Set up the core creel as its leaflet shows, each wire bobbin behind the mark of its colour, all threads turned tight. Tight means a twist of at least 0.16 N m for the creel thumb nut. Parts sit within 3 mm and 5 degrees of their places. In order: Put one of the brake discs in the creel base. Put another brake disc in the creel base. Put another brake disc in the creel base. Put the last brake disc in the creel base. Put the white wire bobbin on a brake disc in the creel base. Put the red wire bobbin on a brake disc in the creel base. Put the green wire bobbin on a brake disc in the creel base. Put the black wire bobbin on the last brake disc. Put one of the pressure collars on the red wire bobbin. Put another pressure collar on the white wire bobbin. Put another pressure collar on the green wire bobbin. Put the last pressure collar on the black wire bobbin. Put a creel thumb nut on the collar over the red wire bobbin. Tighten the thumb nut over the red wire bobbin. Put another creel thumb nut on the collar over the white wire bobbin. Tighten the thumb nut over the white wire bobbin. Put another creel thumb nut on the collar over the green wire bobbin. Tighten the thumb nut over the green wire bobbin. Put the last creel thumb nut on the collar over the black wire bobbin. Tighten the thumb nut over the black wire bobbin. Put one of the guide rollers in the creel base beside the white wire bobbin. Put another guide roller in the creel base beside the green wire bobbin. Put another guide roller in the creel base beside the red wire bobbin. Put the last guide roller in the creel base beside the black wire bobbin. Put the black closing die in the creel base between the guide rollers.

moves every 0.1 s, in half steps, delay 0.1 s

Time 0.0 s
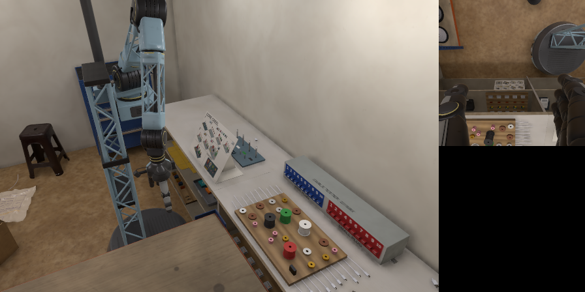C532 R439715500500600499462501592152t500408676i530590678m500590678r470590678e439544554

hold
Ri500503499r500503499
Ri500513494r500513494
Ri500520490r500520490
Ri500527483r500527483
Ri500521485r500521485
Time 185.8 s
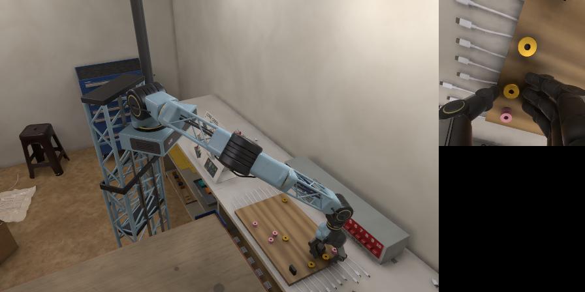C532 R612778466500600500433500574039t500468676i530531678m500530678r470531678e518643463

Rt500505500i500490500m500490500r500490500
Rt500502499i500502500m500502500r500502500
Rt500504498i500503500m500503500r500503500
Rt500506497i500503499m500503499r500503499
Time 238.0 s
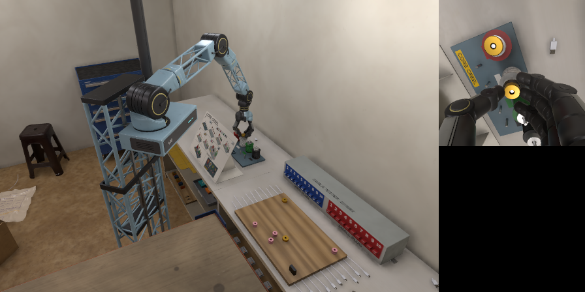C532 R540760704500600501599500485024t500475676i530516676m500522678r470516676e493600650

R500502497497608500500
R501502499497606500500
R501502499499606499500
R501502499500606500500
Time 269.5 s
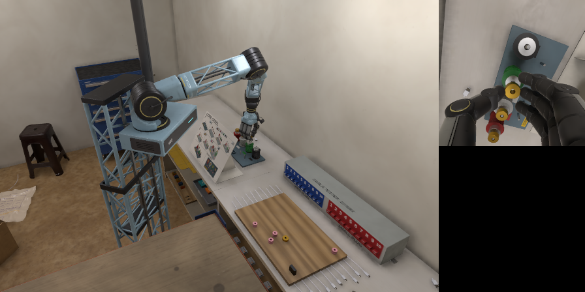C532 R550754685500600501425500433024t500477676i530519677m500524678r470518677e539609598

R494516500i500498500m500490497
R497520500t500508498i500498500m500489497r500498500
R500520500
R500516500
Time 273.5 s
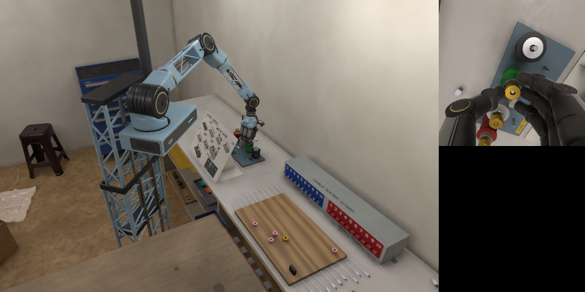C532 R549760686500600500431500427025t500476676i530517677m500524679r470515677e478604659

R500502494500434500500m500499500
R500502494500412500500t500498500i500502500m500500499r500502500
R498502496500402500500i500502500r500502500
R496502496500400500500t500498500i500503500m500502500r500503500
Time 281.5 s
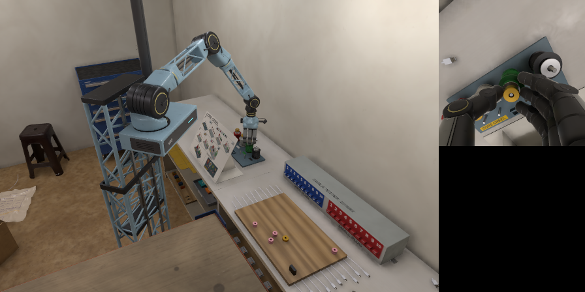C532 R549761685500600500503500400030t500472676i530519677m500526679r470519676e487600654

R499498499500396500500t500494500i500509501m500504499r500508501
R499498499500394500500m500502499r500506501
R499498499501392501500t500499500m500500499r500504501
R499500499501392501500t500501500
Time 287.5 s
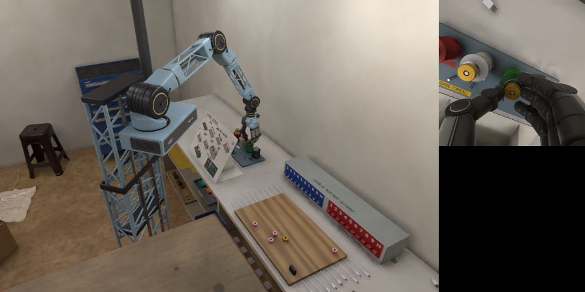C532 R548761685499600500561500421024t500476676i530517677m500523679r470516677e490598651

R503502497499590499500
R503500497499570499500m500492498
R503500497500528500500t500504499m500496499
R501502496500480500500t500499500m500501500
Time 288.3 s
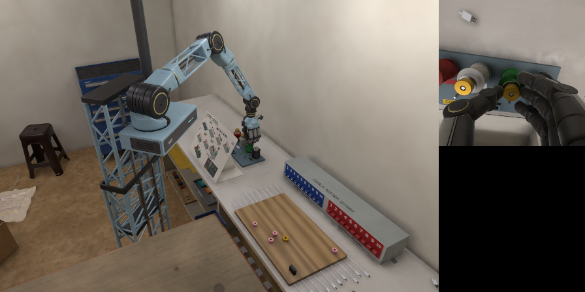C532 R549762685500600500568500426028t500473676i530518677m500525679r470517677e492598650

R501498496501386501500t500501500i500502501
R501498499501386501500t500505499i500500501m500496499r500500501
R501498501503398500500t500508497i500497499m500495498r500497499
R500498500503412500500t500510497i500496499m500494499r500496499
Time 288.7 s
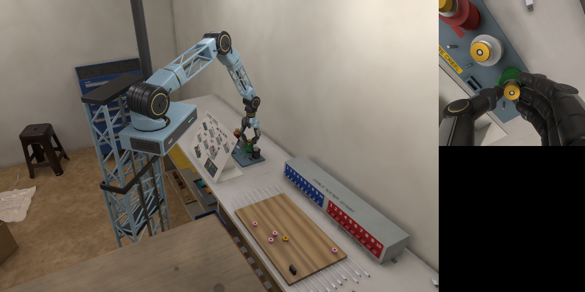C532 R549761684500600500600500497026t500475676i530519678m500523678r470518678e501596643

R500498500500440500500m500494498
R500498500500472500500i500498499m500492498
Ri500498500r500498500
Rm500491498
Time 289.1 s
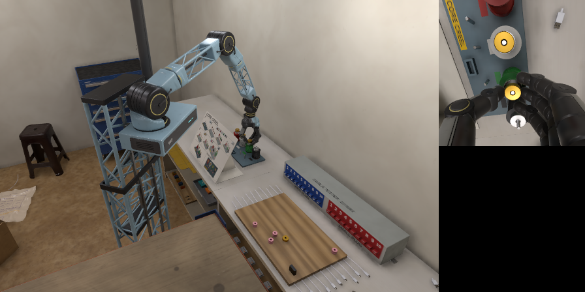C532 R549761684500600500597500525024t500477675i530516677m500524679r470515677e503595641

Ri500499500
Rt500508498i500499500
hold
R500500500500512500500t500516494i500495498m500486496r500495498
R500500500500528500500t500526488i500489496m500480493r500489496
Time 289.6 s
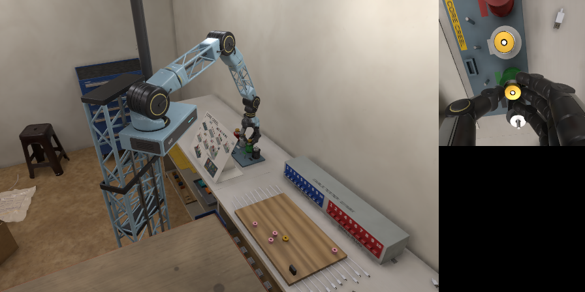C532 R549761684500600500598500522024t500477675i530514677m500524679r470513676e503595641

R500500500500546500500t500528486i500489495m500479492r500489495
R501498501500560500500t500528487i500492497m500477492r500492497
R503498503500560500500m500476492
R503498503500550500500t500526488m500475491
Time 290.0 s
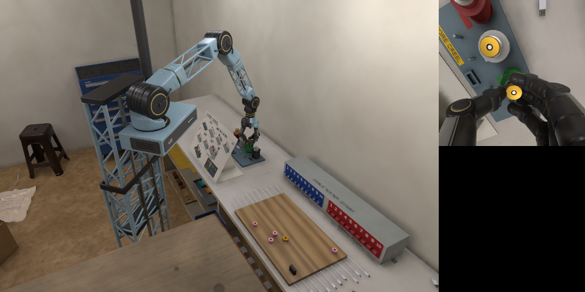C532 R548762684500600500599500485022t500480674i530503672m500525679r470502672e499596644

R504498501500540500500
R506498500500534500500
R506498500500530500500
R506498500499530501500
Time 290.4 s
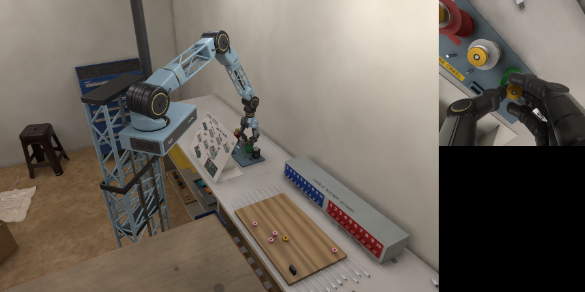C532 R548762685500600500592500461022t500480674i530502672m500525679r470501672e496596647

R506498500499530501500
R507498498500530500500
R507498498503530500500
R507498498501532501500
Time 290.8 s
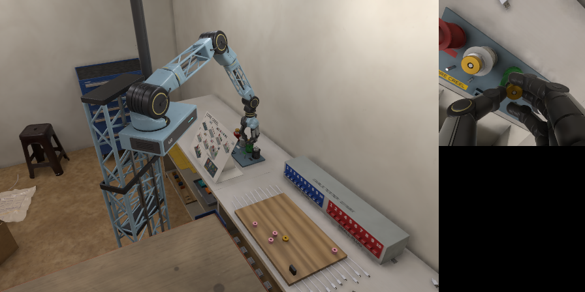C532 R547762685500600500582500443022t500480674i530502672m500525679r470501672e494597648

R507498498500530500500
R507498498500530500500
R508498497500530500500
R508498497500530500500
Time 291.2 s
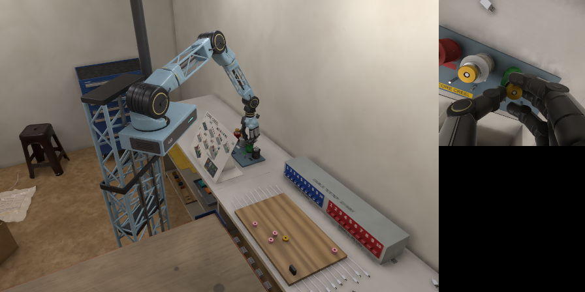C532 R547762685500600500568500427022t500480675i530502672m500525679r470501672e492598650

R507498495500530500500
R507498495500532500500
R507498495500532500500
R507498495501530499500
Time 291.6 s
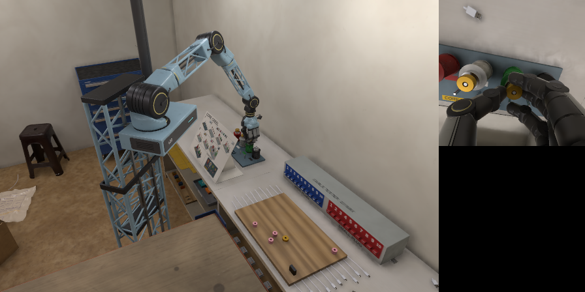C532 R547761686499600500551500414022t500480675i530502672m500525679r470501672e489599652

R507498495501530499500t500525489m500474490
R508498494500530500500
R508498494500530500500
R507498493500530500500
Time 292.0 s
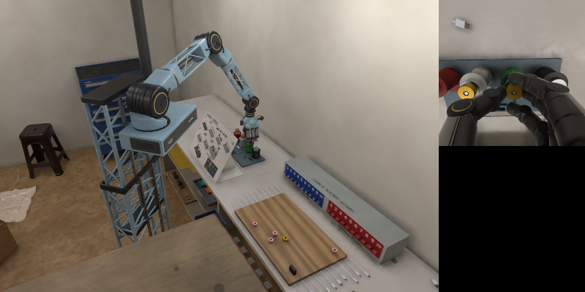C532 R548762686500600500533500406022t500480675i530502672m500525679r470501672e487600654

R507498493500532500500
R507498493500532500500
R507498493500530500500
R507498493500530500500
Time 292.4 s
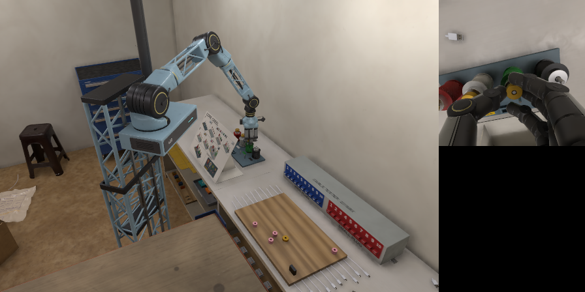C532 R548761686499600500513500401022t500480675i530502672m500525679r470501672e485601655

R507498493501526499500
R507498493500520497500
R507498493499514499500
R501500499500500500500
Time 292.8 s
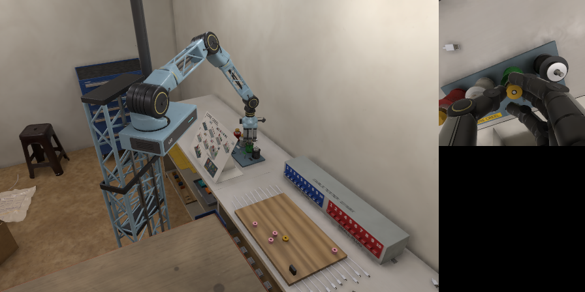C532 R547761686500600500500500400022t500480675i530502672m500525679r470501672e483602656

hold
R501498496i500498500m500470490r500498500
hold
Rt500524489m500469489
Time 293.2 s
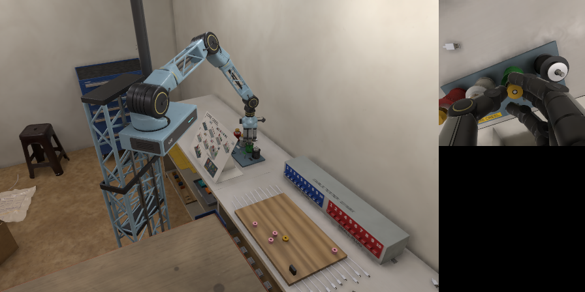C532 R547761687500600500502500400021t500482675i530501672m500526679r470500672e483602656

R501500499500500500500
hold
Rt500525489i500499500m500468488r500499500
R500500497
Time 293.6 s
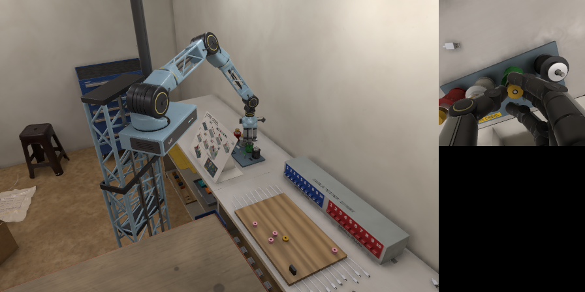C532 R547761687500600499503499400021t500482675i530500672m500527679r470499672e483602656

hold
R500500500500500500500
hold
hold
Rt500525488i500498499m500465487r500499500
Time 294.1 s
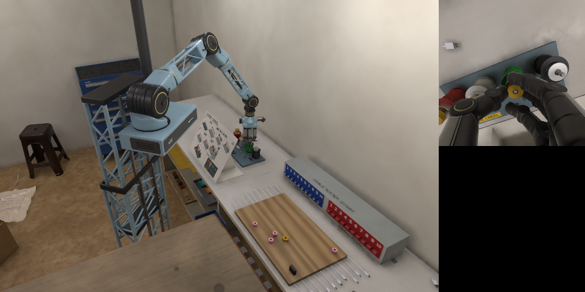C532 R547761687500600499503499400021t500483675i530500672m500527680r470498672e482602657

R500500497t500515494m500478494
R501500496503502500500t500503499i500499500m500496499r500501500
R502500494t500499500i500501500m500501500
R501500496503500500500i500502501
Rt500500499i500503500r500502500
Ri500503500m500501499r500502500
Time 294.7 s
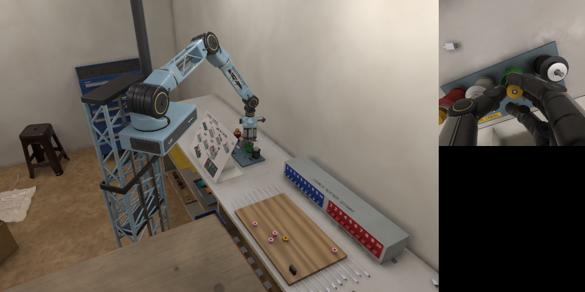C532 R547761687500600500503500400026t500479676i530500672m500528680r470499672e483601656

R500496497500502500500t500500499i500503500m500502499r500503500
R501484499t500496499i500510502m500505499r500509502
R501470496500502500500t500491499i500519504m500506499r500520504
R502454486t500487500i500523505m500507500r500524505
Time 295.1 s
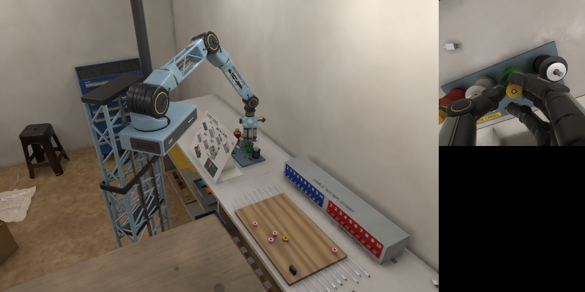C532 R548760686500600500502500400032t500477675i530507673m500531679r470506673e483599655

R502450464i500519504m500505500r500520504
R509456430500498500500t500495501i500512502m500502500r500512502
R512470399500492500500m500499500r500506501
R517480379500486500500t500501500m500498499
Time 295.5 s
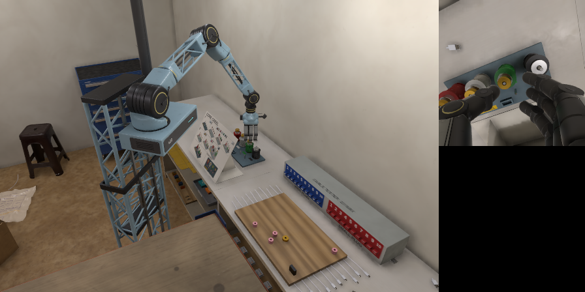C532 R549750676501600501503501400047t500466676i530529678m500537679r470528678e487587649

R517488369500478500500t500501500m500497499r500502500
R516494364499468501500i500501500m500497500
R516498364499460501500m500497500r500501500
R516500367500454503500m500497500
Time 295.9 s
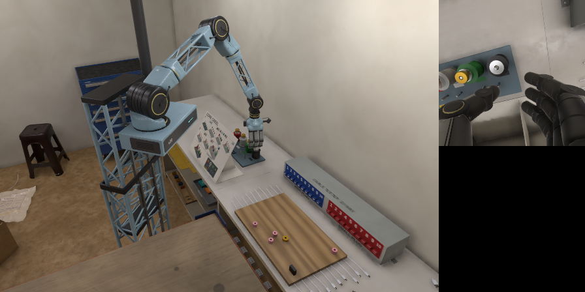C532 R553749648501600500522500402044t500467676i530531678m500534678r470531678e502576633

R516500370501452501500
R516500373500452500500
R515500377500452500500
R515500377499452501500
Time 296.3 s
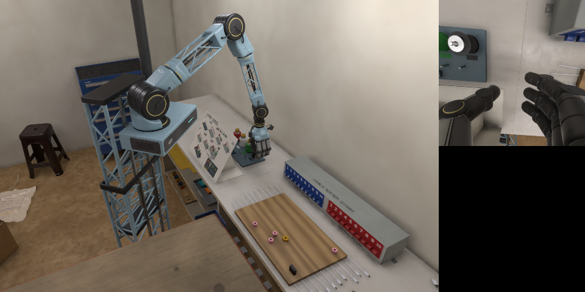C532 R556749621501600501554500416041t500467676i530531678m500531678r470531678e518571610

R516498373499452501500
R516500370500452500500
R516500370501452501500
R518500369501450501500
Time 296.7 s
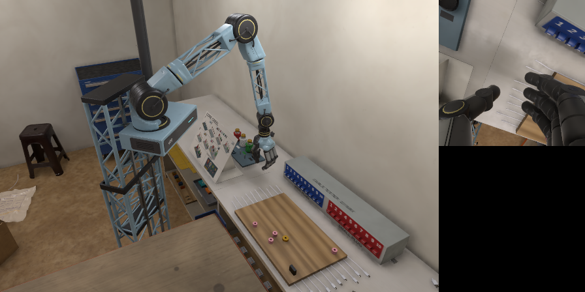C532 R560749595501600500580500440041t500467676i530531678m500531678r470531678e529569586

R517500366500450500500
R517500366500450500500
R517500366500450500500
R517500366500448500500
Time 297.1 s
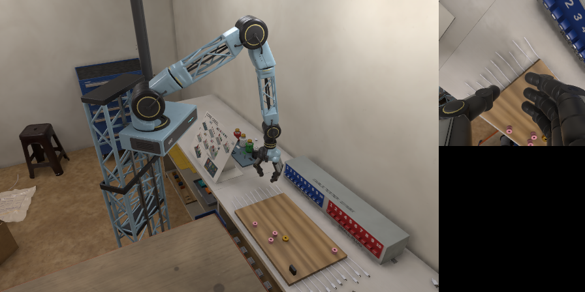C532 R564749567500600500596500474041t500467676i530531678m500531678r470531678e535568560

R517500366500448500500
R517500366501450501500
R519500364501450499500
R519502364501452499500
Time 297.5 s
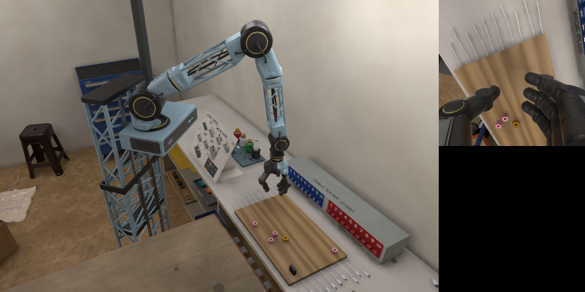C532 R568749538500600500599500511041t500467676i530531678m500531678r470531678e535569532

R517504366500454500500
R518516369500462500500
R518528371501470499500
R516550386501480499500
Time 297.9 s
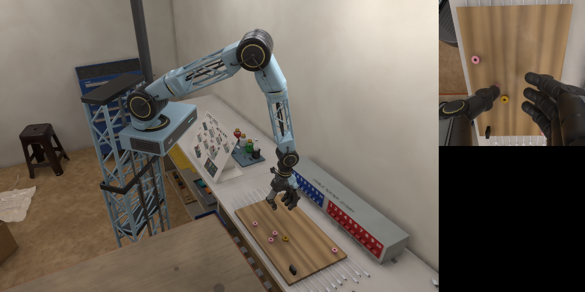C532 R571751510500600501591500541041t500467676i530531678m500531678r470531678e531575506

R513568407500488500500
R506580442
R504578471
R501560490
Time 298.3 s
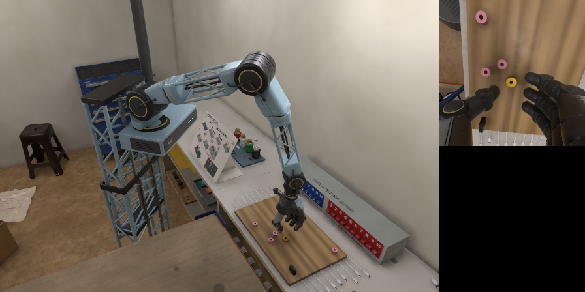C532 R574765493499600501587500549041t500467676i530531678m500531678r470531678e533591494

R501538499
R501518501
hold
R499500501
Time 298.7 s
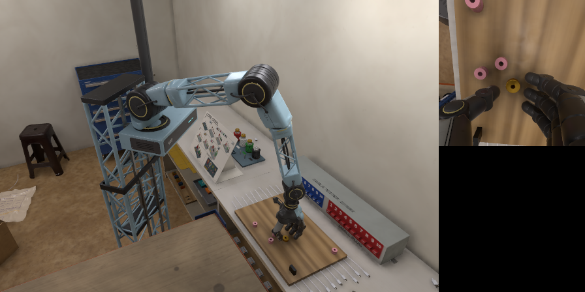C532 R574773492499600501587500548041t500467676i530531678m500531678r470531678e534595494

hold
hold
R501508501
R503518503
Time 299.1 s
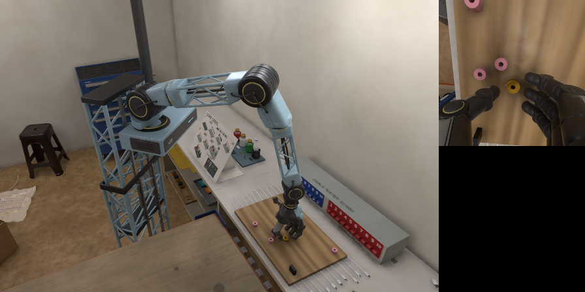C532 R574773492500600501588500548041t500467676i530531678m500531678r470531678e535596494

R503524503
R501524501
R500516500
hold
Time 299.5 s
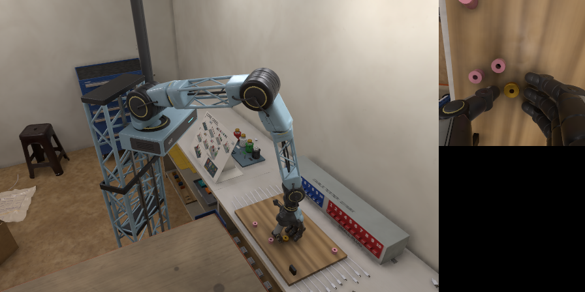C532 R574778493499600501588500548041t500467676i530531678m500531678r470531678e536600495

R500500500
Rt500501500i500499500m500499500
Rt500504500i500496500m500496500r500497500
Rt500508500i500492500m500492500r500493500
Rt500510500i500490500m500490500r500490500
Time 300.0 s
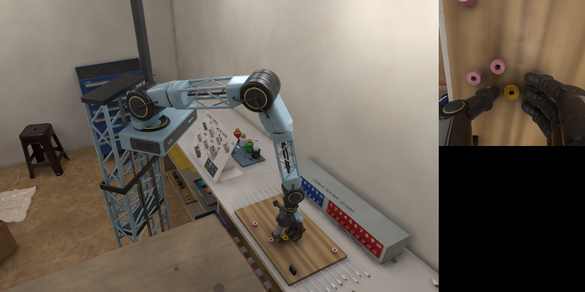C532 R574778493500600501588500548037t500469676i530529678m500529678r470529678e536600495

Rt500502500i500499500m500499500r500499500
Rt500504499i500499500m500499500r500499500
Rt500505498i500499499m500498499
Ri500498499
